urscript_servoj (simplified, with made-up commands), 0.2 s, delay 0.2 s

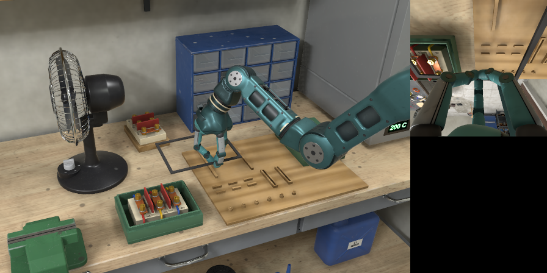R joints 9 29 86 25 -88 152, 561 -20 126, -11 8 -99, -89 -46 6, 2, tips 0 -7 148, 5 3 149, -13 7 152. Torso joints 824. Base. Camera 12 836 833, 48 -70 -53, -82 -57 2
servoj([0.1581, 0.5142, 1.4977, 0.4423, -1.5316, 2.6516])
rq_move(252)
set_thumb([0.000, -0.007, 0.148])
set_index([0.005, 0.003, 0.149])
set_middle([-0.013, 0.007, 0.152])
set_torso([0.824])
set_base([0.000, 0.000, 0.0000])

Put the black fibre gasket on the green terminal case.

servoj([0.0050, 0.5321, 1.4601, 0.4048, -1.4933, 2.7984])
rq_move(222)
set_thumb([0.000, 0.010, 0.137])
set_index([-0.019, -0.011, 0.128])
set_middle([0.018, -0.011, 0.127])
set_base([0.000, 0.000, 0.0002])
